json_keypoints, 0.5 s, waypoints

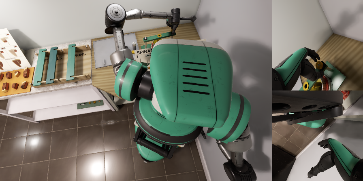R 36 -255 785, -67 -59 -46, 40 23 -89, 96, tips 15 -12 123, 21 106 124, 4 106 125, -13 107 122, -28 104 102. L 571 169 1035, 1 0 -100, -95 -30 -1, 42, tips 15 -19 124, 24 -75 126, 6 -75 126, -10 -41 66, -21 -39 59. Base. Camera -212 14 1778, 33 24 -91, 43 -90 -8
{"right": {"points": [116.7, -184.4, 839.8, 13.0, -267.9, 836.5, 59.5, -241.2, 733.7], "thumb": [15.0, -12.0, 123.1], "index": [21.1, 105.7, 124.2], "middle": [4.0, 106.3, 125.3], "ring": [-12.5, 106.7, 121.6], "little": [-28.1, 104.4, 102.2]}, "left": {"points": [569.4, 169.2, 1154.7, 541.7, 159.4, 1034.4, 600.4, 178.1, 1035.1], "thumb": [15.0, -18.6, 124.4], "index": [23.9, -75.2, 125.5], "middle": [6.0, -75.2, 125.8], "ring": [-10.0, -40.7, 65.6], "little": [-21.1, -39.3, 59.5]}, "base": [0.0, 0.0, 0.000]}

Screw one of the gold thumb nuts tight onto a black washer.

{"right": {"points": [116.7, -184.6, 839.4, 12.9, -268.2, 836.2, 59.4, -241.4, 733.3]}, "left": {"points": [571.1, 169.0, 1155.6, 567.5, 141.4, 1035.5, 576.7, 196.9, 1035.7], "thumb": [15.0, -23.6, 123.9], "index": [23.4, -72.6, 125.0], "middle": [6.0, -72.1, 125.2], "ring": [-10.0, -40.7, 65.3], "little": [-21.6, -39.4, 59.0]}, "base": [0.0, -0.1, 0.000]}
